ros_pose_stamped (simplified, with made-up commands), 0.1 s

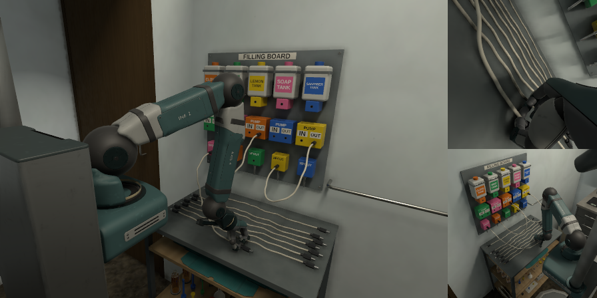R 428 -157 -2, -1 -28 -96, 100 -5 0, 0, tips 19 35 106, 19 51 107, 7 44 71. Base. Camera -251 -489 591, 82 50 -28, 53 -85 3
pose: {position: {x: 0.4278, y: -0.1572, z: -0.0021}, orientation: {x: 0.716, y: 0.683, z: -0.101, w: 0.098}}
gripper: {position: 0.0000}
thumb: {thumb_x: 0.0185, thumb_y: 0.0354, thumb_z: 0.1060}
index: {index_x: 0.0194, index_y: 0.0511, index_z: 0.1074}
middle: {middle_x: 0.0066, middle_y: 0.0437, middle_z: 0.0710}
base: {forward: 0.0000, left: 0.0000, turn_left: 0.000}

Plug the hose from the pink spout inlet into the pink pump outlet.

pose: {position: {x: 0.4255, y: -0.1580, z: 0.0086}, orientation: {x: 0.716, y: 0.684, z: -0.102, w: 0.098}}
thumb: {thumb_x: 0.0194, thumb_y: 0.0498, thumb_z: 0.0983}
index: {index_x: 0.0219, index_y: 0.0376, index_z: 0.0985}
middle: {middle_x: 0.0066, middle_y: 0.0437, middle_z: 0.0687}
base: {forward: 0.0001, left: 0.0000, turn_left: 0.000}
